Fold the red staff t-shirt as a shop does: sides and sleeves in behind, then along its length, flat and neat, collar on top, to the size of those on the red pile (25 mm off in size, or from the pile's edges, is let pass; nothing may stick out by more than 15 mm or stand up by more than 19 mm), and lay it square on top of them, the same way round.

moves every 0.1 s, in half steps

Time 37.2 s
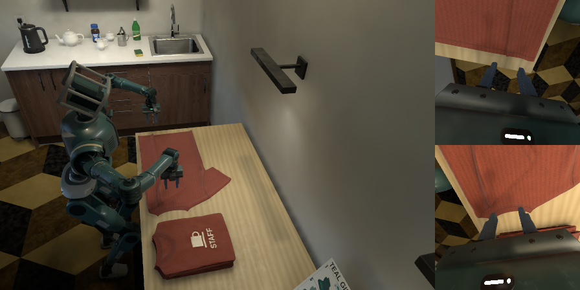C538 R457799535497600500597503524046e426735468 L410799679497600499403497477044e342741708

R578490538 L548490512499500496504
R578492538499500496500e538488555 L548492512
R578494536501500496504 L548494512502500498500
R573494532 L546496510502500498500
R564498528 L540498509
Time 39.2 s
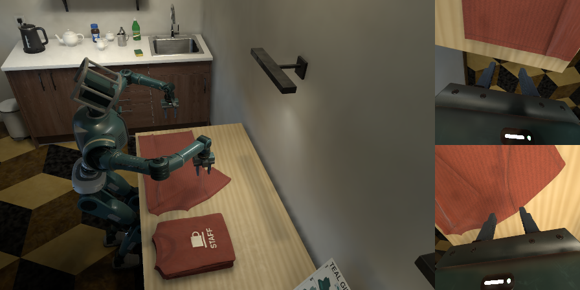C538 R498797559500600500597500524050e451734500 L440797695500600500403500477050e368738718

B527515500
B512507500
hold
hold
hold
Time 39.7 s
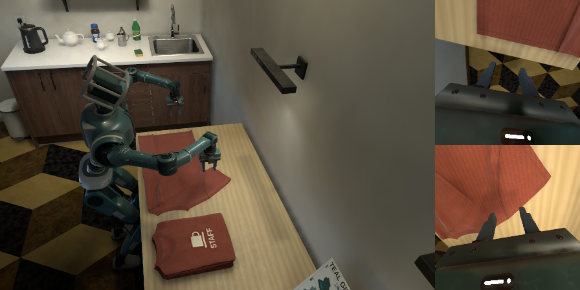C538 R503797565500600500597500524050e457734506 L445797700500600500403500477050e374737723

hold
hold
hold
R511510507 L510510497500500500503
R522520513500500500503 L521520493
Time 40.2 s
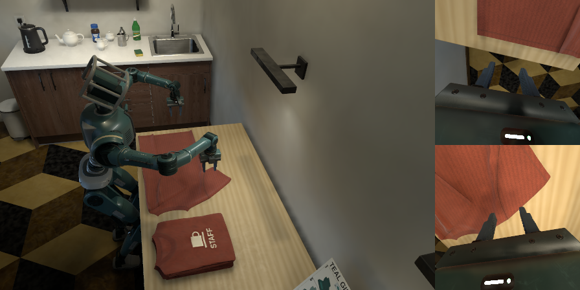C538 R505798566500600501597499524050e457734507 L446798699500600500403500477053e375738723

R533532520500500500503 L533532489500500500495
R539538523500500500495 L539538489500500500493
R544542528 L543544486
R548546530 L546546486
R551548531 L548548485
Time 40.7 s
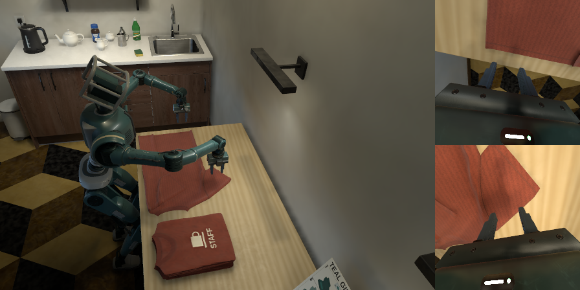C538 R516809572500600500597500524047e462740519 L457809696499600500403499477046e386739720

R548548530 L546546486500500498497
R544544528 L543542486
R540538525 L539538487
R533528520500500500503 L531530490500500500500
R522520513 L521520493
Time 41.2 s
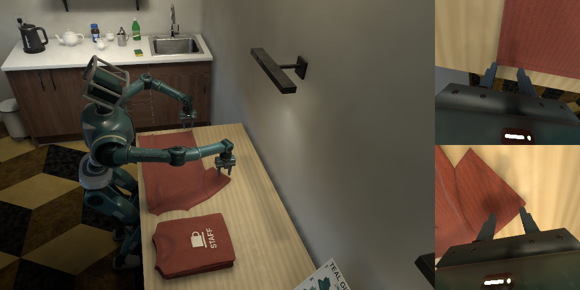C538 R527818579500600500597500524050e464749538 L467819693499600500403499477043e398744715

R511510507500500498496
L502502498500500498503
hold
L500500500500500500500
L500500500500500500496
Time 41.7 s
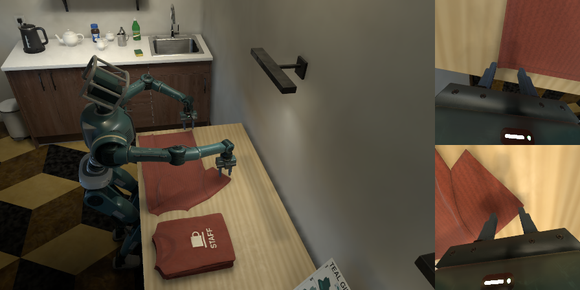C538 R527819579501600500597499524046e464751541 L468819693500600500403500477046e399744714

L500500500
hold
hold
R500506500 L498504502
R502512498 L496510503
R502518498 L496516503
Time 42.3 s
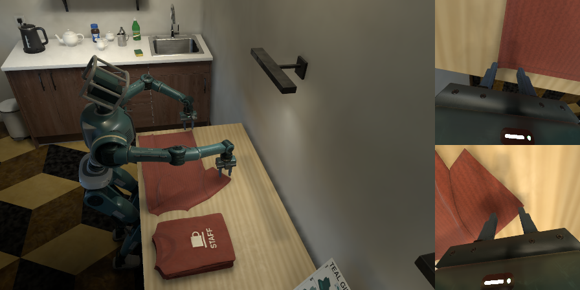C538 R528820579501600500597499524046e464751541 L468820693500600500403500477042e399745714

R502522498 L494520501
R502526498 L496524501
R502526500 L498524500
R500526500 L500524500
R500524500 L500524500e506502497
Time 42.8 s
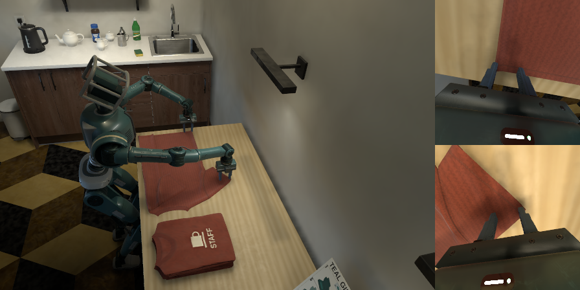C538 R528826579501600500597499524046e463755543 L467825693500600500403500477042e399747714

R500518500 L500520500
R500512500 L500510500
L500510500
R500510500500500502500
hold
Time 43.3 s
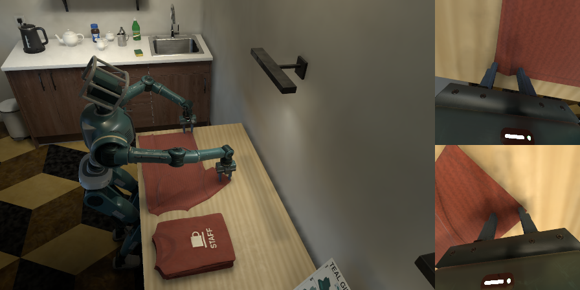C538 R528828579501600501597499524046e463757545 L467828693500600500403500477042e400747714

hold
R498510500500500500495 L500510500500500500496
R496510499500500500490 L498508500500500500491
L496508501
R496510499498500500495 L496508501500500500496
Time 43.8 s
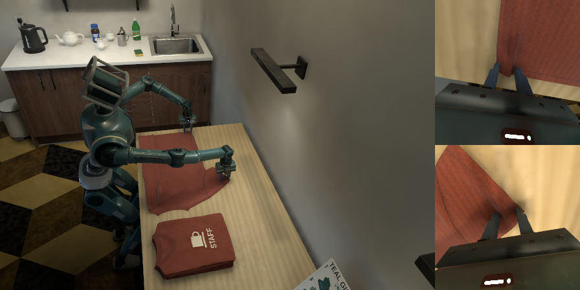C538 R528828579501600501597499524036e463756543 L466828693500600500403500477033e399747714

hold
R496510499500500502496 L496508501500500500496
R494508499500500502500 L496508499
R494508499500500500495 L496508499500500500496
L494508499
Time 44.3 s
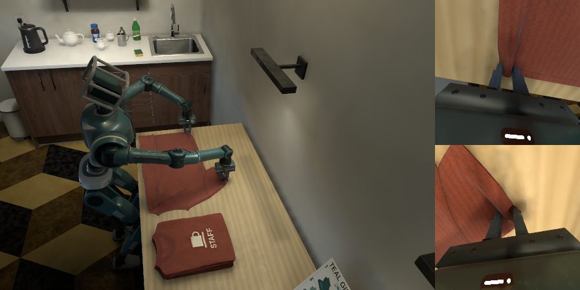C538 R527828579501600501597499524024e463756541 L466828693500600500403500477022e399747714

R496508499500500502495 L496508501500500500496
R494508497 L494508501
R496508499498500500495 L496508501500500500495
R496508499498500500500 L494508501
R496508499500500502496 L496508501500500500497
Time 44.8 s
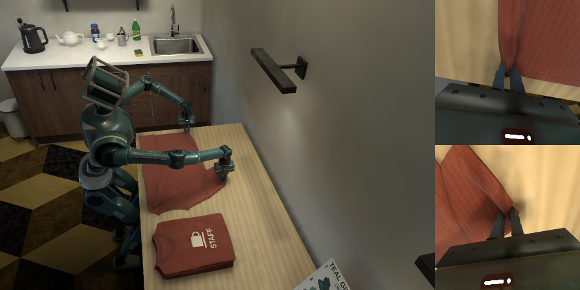C538 R526828578501600500597499524013e463755539 L465828692500600500403500477013e398747715

R494508499500500502500 L494508501
R494508499500500500497 L496508501500500502497
R494508499 L494508499
R495508497
R494508497498500502500 L494508499
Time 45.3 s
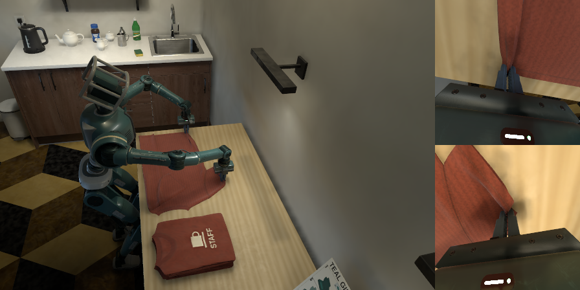C538 R525828578501600501597498524004e464755537 L464828692500600500403500477006e397747715

hold
R496508499 L494506501
hold
hold
hold
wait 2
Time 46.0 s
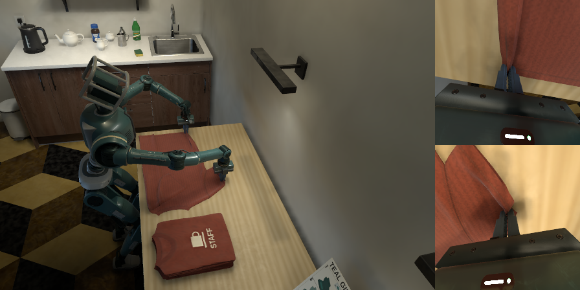C538 R524828578501600501597499524004e464755537 L463828692500600500403500477006e397747715

R494496497500500500500 L496502501500500500500
R489484495 L496498499
R485468496500500498495 L496490499500500498500
R481458496501500496500 L496484499
R479452495501500494500e498458454 L494480499501498496495
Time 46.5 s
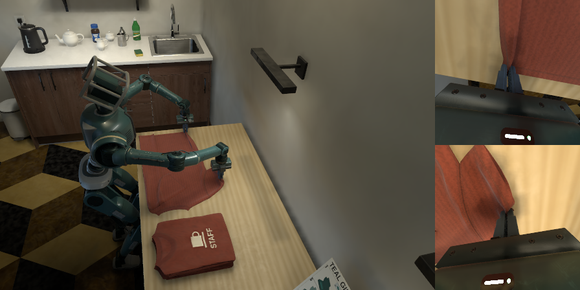C538 R521821577503600501597496524003e464750530 L462826692501600500403501477005e395746716

R477450493501500494500 L492480499
R473450494501500496500 L492480499501500496500
R469452492501500496500 L492482499
R466452490501500494500 L492484497499500496500
R464454491501500494500 L490484497501500496500
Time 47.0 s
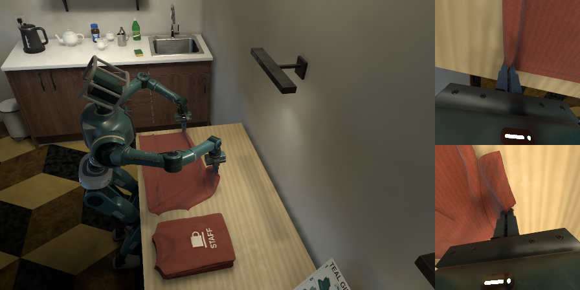C538 R513808575509600502597491524003e462740517 L460821691505600501403505477003e391744718

R462458491501500496500 L490484497501500494500
R462458491502500498500 L490484497501500494500
R462460489502502498500 L488486498501500494500
R460460489501500496500 L488488498503500494500
R458462490 L486488498501500494500
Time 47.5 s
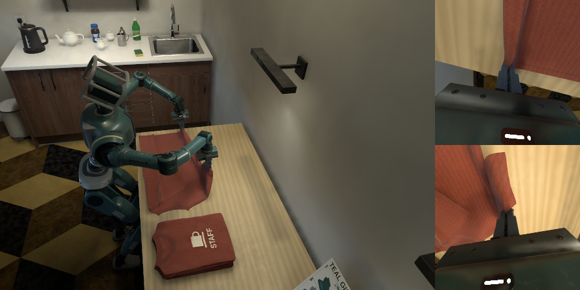C538 R502798572513599504596487524003e457734507 L457817691511599503403511477003e386742720

R456464490500500498500 L485488496501500494500
R454468490502500498500 L485488496501500494500
R454470488501500496500 L485490496501500494500
R452474486e480480468 L486492498501500492500
R448478487499500496500 L485494496503500492500
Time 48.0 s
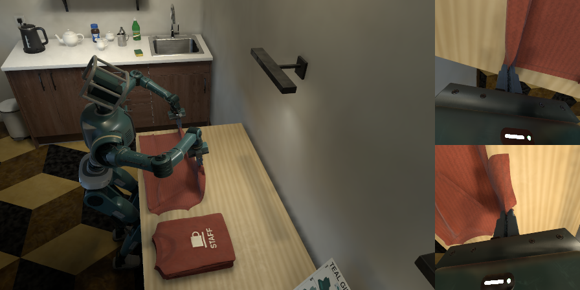C538 R491790569515599504596484524003e452730499 L453814690516599503404516477003e380742722

R446486487 L483496496503500492500
R446494487 L483496496501500492500
R446502485500502502500 L483498496501500492500
R444510485499500504500 L485500496503500494500
R444516485499500506500 L485502496503500494500
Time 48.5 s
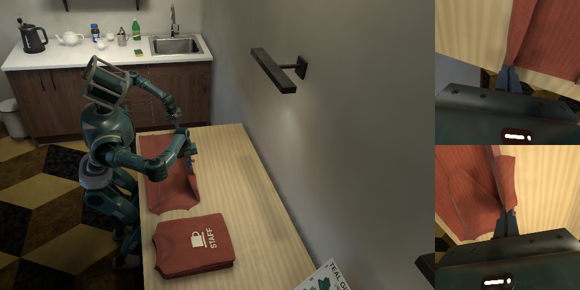C538 R475789565515599504596485524003e448729492 L449814689524597506406524478003e374743724

R446520487499500506500 L485502496501500494500
R448524487499500506500 L484504498501500494500
R448526487e488502485 L486504498501500494500
R448528487499500504500e490504487 L485504496501500494500
R450530489499500506500 L487504496501500492500
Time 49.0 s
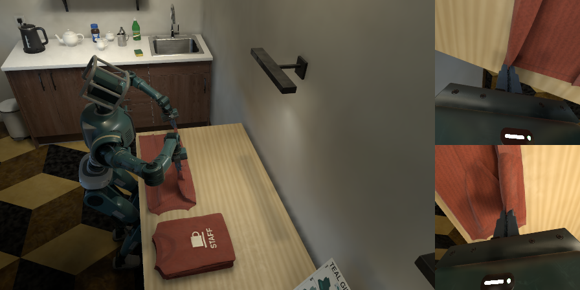C538 R462795562511599503596488524003e445731487 L445814688529596506407529478003e369744725

R452534488499500506500 L488506498503500492500
R454534488499500506500 L488506498503500494500
R456538488499500506500 L488506498501500494500
R458542490499500504500 L488508498501500494500
R462544491499500504500 L488512498501500494500
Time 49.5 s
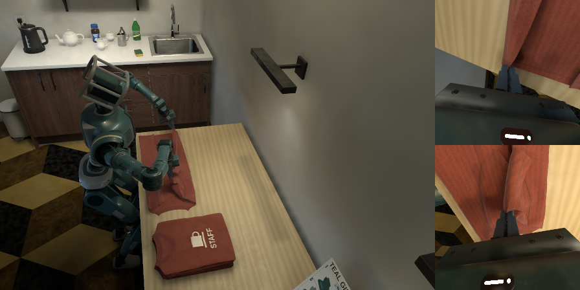C538 R449806559506600502597494524003e444735485 L442816687535593508409536479003e364745725

R465546493499500504500 L490514497501500494500
R469550492499500504500 L490514497501500494500
R471552492499500504500e504520501 L492516497501500494500
R475548493499500504500e506514503 L492516499
R479542495 L494514499501500496500
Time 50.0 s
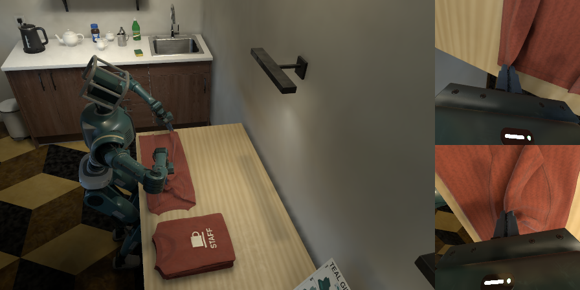C538 R442817557502600501597498524003e445741485 L439820687539592509411540479003e361747725

R486534498500500502500 L496510499
R490524497500500502500 L496508499
R496510499 L498504500500500498500
hold
hold
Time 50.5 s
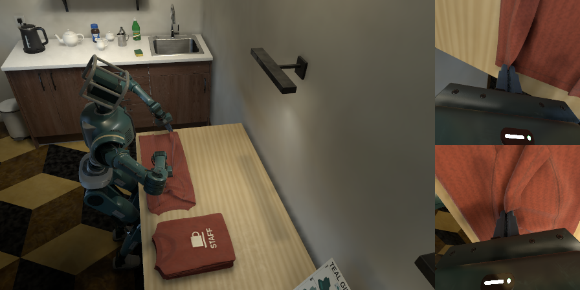C538 R439823557501600501597499524003e445743486 L438822686541591509412542479003e360747725

hold
hold
R500498500498500502515 L498498500500500500515
R500496500499500504525 L494496499500500500524
R498494500499500504500 L492492497500500502500
R498494498499500504524 L490490497501500504526
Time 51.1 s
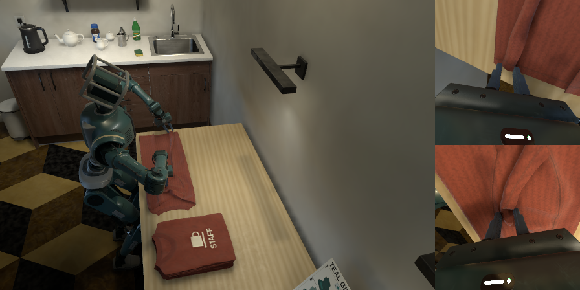C538 R439822557498600500597502524030e446743486 L437821686540591509411541479029e359747725

R498492498499500506500 L490488499499500506500
R498490500499500506515 L492486497497500508517
R496486501 L492484497497500510500
R496482499499500504500 L492482497497500510500
R498474498499500506500 L492480499499500508500
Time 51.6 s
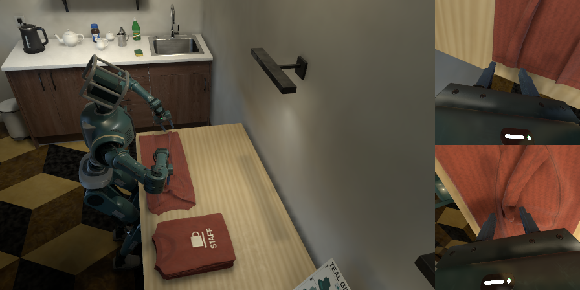C538 R439819557494600499597506524050e445741486 L435817685534594508409534478050e359746725

R498470500 L494480501499500508500
R498480500 L498486500
hold
hold
hold
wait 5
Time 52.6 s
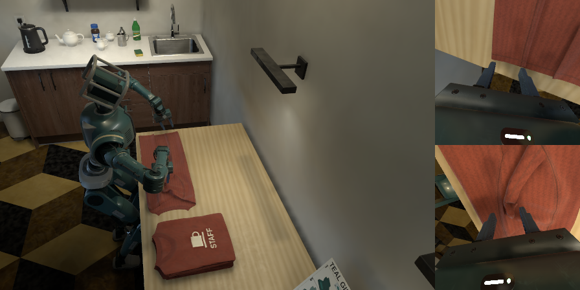C538 R438815557492600498597508524050e445740485 L434814685530595507407531478050e359745725

R502500502502494502500 L500498500498494502500
R506500503502486502500 L500496500496488503500
R510500503502480502500 L502492500494484503500
R513500504504474501500 L502490500494482503500
R517500506506470503500 L504490501494478503500
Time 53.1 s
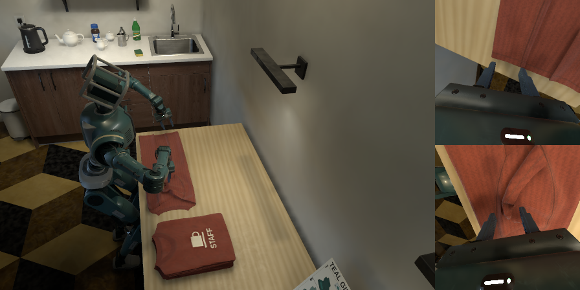C538 R440815557491600500592508537050e445740485 L434813685527596507410528468050e360745725

R519500507506468503500 L504490499493476505500
R519502507505468503500 L504490499493476505500
R519502507504468501504 L504488499492476503500
R521502507506468501500 L504488501492474503500
R521500507506468503500e503494504 L504490501493474505500
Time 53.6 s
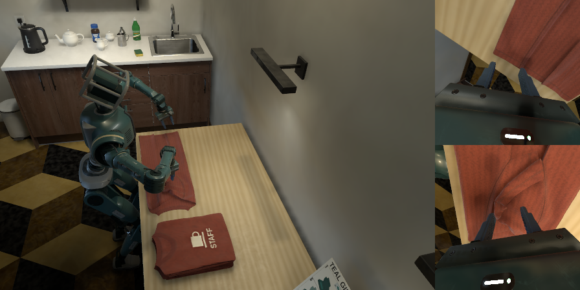C538 R445815559489599502578507563054e445740486 L435810686523597506419522446050e363744725

R523502507506468503500e505494509 L504490499493476505500e512492498
R523502509504468501500 L504490499493476505500
R521502507504468501500 L506488499492476503500
R523504507506468503500 L504492497493476505500
R525506509509470505503 L504488499493474505500
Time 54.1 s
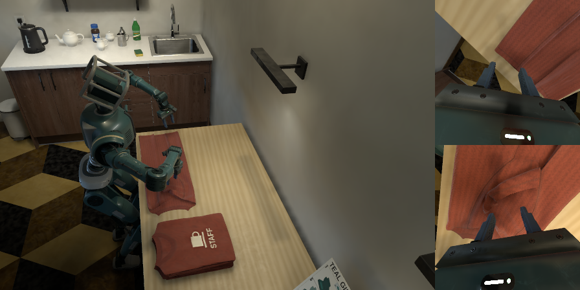C538 R451816561486599504556505583054e447740488 L437807685517598504432515428050e366742725

R528510510509470507500 L504488499495472505500
R530516512509470509495 L506488499495470505500
R530522510510472511500 L506490499495470505500
R519528507507476509500 L506492499495468505500
R505528503507484505500 L506496499495470507500
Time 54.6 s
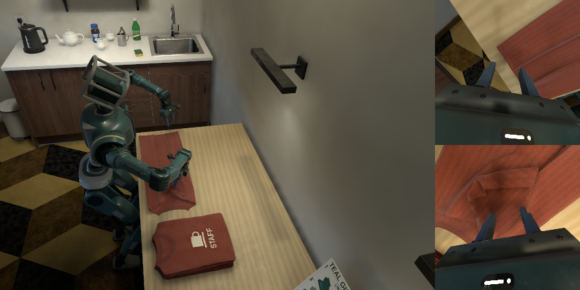C538 R458820564477597507533501594052e450744492 L438804685512599503454508412050e369741724

R488522504504492501500 L506498499495470507500
R476516501 L504500499495470507500
R464510503 L504500499497474505500
R458506506 L502500498498478502500
R456502506e500498498 L502500498498482502500
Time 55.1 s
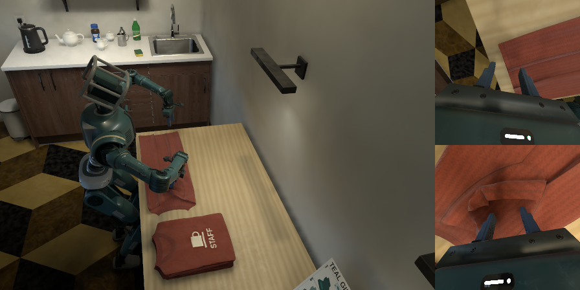C538 R452824565476597508529499596052e450746491 L439804685507600502477503403050e372741724

R454500506e500496498 L502500500498484502500
R456500506e500498498 L502500500498484502500
R454502506e502502502 L502500500498482502500
R454500504e502500502 L504500499499484504500
R456498506 L504500499499484504500
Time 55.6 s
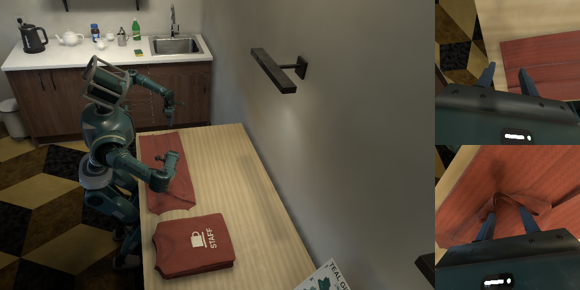C538 R440824566476597508530500596052e450745491 L440804685504600501492501400050e374741723

R456498506 L504500499498484502500
R454500504 L504500499498484502500
R454498504 L504500499499484504500
R456496504 L504500499499482504500
R462484505 L502500500499480504500
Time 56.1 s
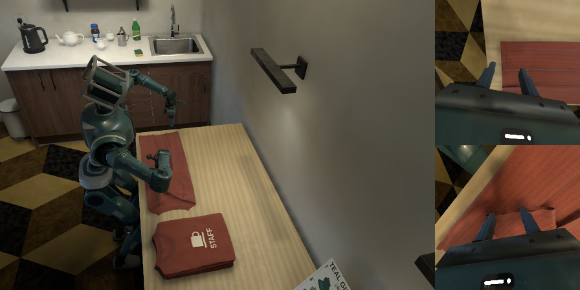C538 R428824567476597508530499596052e451746492 L441804684501600500507500400050e377740723

R470472504 L500500500500478502500e502494500
R480466503 L500500500500482500500
R488466502 L500500500500486500500
R494472501 L500502500500490500500
R496480501 L500500500500494500500
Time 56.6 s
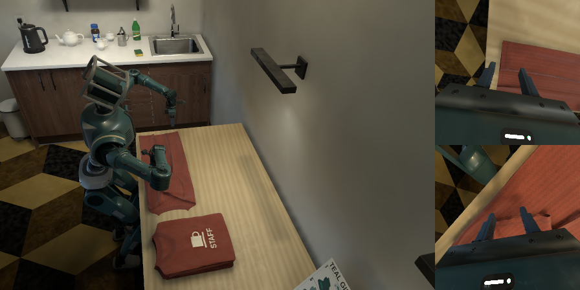C538 R423816568476597508530500596052e451743492 L441804685500600500522500402050e377740723

hold
L500500500
R500500500
hold
B499500500
B496504500
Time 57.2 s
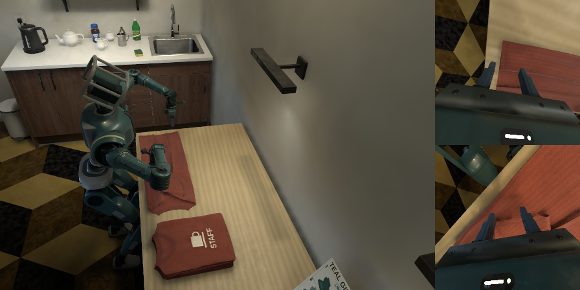C538 R422815568475597508530500596052e450743492 L441804684500600500523500403050e377740723

B490511500
B483519500
B477526500
B473531500
B471533500
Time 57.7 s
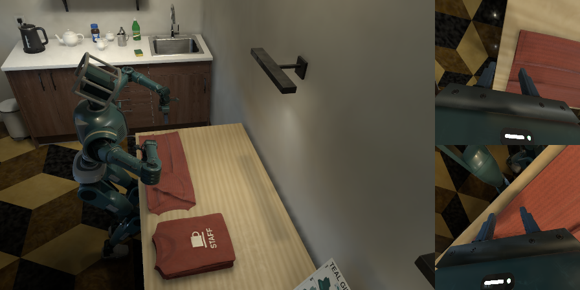C538 R409815577475597508530500596052e439743500 L428804694500600500523500403050e366740731

B472532500
B474529500
B478525500
B484519500
B491510500
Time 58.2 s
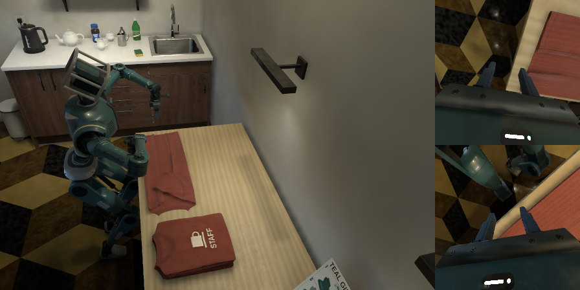C538 R395814587476597508529500596052e423743511 L413804704500600500523500403050e350740742

hold
hold
hold
hold
hold
hold
